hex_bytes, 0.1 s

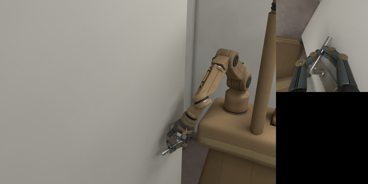R 106 704 901, -43 90 5, -89 -43 18, 3, tips 0 -9 122, 10 8 123, -10 9 123. Camera 1739, -2 46 89, 100 4 0

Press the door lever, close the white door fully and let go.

7F87D38578417B97E6F92800800800800800800800800800
